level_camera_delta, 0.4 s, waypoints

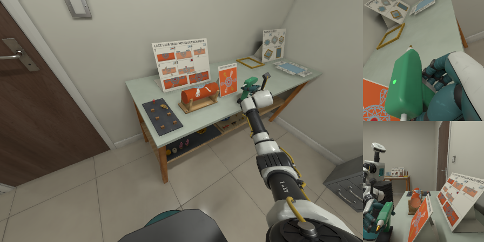R 442 397 669, -31 38 87, 95 5 31, 50, tips 15 10 124, 21 75 126, 4 76 126, -13 76 122, -28 72 109. Base. Camera 502, 5 74 67, 100 -6 0

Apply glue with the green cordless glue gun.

R503511501501502499499t500500500i500500500m500501500r500500500l500500500 B500500500
